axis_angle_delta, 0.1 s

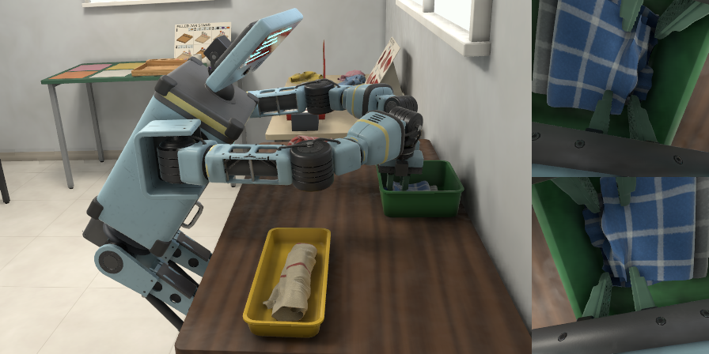R 628 -83 43, -6 15 -99, 100 1 -6, 26. L 636 12 42, -5 -13 -99, -100 2 5, 22. Base. Camera 474 -1522 645, -13 93 -35, 99 12 -6

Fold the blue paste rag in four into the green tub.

right position: 0.0 -0.1 -0.3
left position: 0.0 0.1 -0.3
